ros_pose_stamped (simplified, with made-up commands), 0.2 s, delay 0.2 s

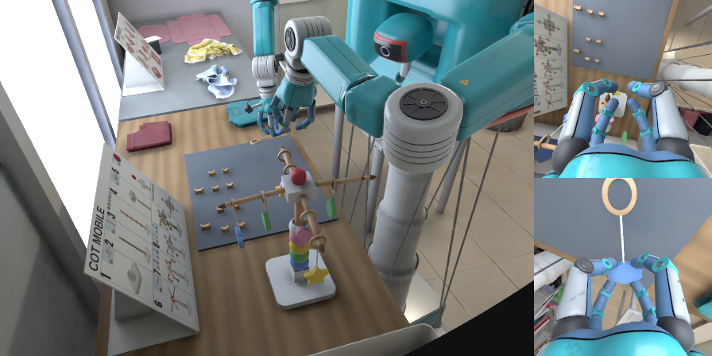R 236 -389 88, -2 19 -98, -57 -81 -15, 32, tips 0 -22 123, 24 0 123, 0 24 123, -24 0 123. L 357 -45 330, 4 -28 -96, -72 -67 17, 23, tips 0 19 123, 18 0 123, 0 -18 123, -18 0 123. Base. Camera 706 624 771, -31 -72 -62, -90 43 -6
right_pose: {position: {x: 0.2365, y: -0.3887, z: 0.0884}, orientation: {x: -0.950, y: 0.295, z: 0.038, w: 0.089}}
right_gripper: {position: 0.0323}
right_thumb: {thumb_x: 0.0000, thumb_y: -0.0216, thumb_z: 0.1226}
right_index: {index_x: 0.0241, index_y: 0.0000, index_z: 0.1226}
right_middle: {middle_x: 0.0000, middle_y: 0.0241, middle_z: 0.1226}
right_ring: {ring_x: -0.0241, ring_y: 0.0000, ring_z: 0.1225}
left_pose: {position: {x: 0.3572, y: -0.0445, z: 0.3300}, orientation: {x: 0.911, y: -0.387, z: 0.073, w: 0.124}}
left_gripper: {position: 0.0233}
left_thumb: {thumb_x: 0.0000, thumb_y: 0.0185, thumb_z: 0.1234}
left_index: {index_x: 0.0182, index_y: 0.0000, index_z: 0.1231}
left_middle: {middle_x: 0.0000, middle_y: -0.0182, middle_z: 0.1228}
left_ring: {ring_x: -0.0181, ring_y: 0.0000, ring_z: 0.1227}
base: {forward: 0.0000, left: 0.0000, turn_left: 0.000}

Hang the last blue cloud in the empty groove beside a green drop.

right_pose: {position: {x: 0.2664, y: -0.3308, z: 0.1113}, orientation: {x: -0.974, y: 0.058, z: 0.056, w: 0.211}}
right_gripper: {position: 0.0177}
right_thumb: {thumb_x: 0.0000, thumb_y: -0.0133, thumb_z: 0.1192}
right_index: {index_x: 0.0121, index_y: 0.0000, index_z: 0.1178}
right_middle: {middle_x: 0.0000, middle_y: 0.0121, middle_z: 0.1179}
right_ring: {ring_x: -0.0122, ring_y: 0.0000, ring_z: 0.1178}
left_pose: {position: {x: 0.3202, y: -0.0898, z: 0.3154}, orientation: {x: 0.928, y: -0.266, z: 0.132, w: 0.224}}
left_gripper: {position: 0.0237}
left_thumb: {thumb_x: 0.0000, thumb_y: 0.0186, thumb_z: 0.1234}
left_index: {index_x: 0.0185, index_y: 0.0000, index_z: 0.1232}
left_ring: {ring_x: -0.0184, ring_y: 0.0000, ring_z: 0.1228}
